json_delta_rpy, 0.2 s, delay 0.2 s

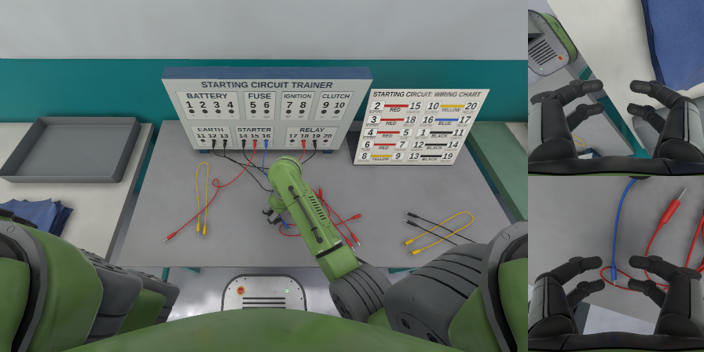R 365 -64 867, -6 -4 -100, 52 -86 0, 33, tips 19 -24 131, 18 24 131, -18 24 130, -18 -24 131. L 251 643 976, 7 -4 -100, 45 89 -1, 33, tips 19 25 131, 18 -24 131, -18 -24 131, -18 24 131. Base. Head 0 60. Camera 98 2 1593, 50 0 -87, 0 -100 0

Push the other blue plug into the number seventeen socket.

{"right": {"position": {"x": -0.3, "y": 0.2, "z": -0.3}, "rotation": {"roll": -0.1, "pitch": 0.0, "yaw": -0.1}}}
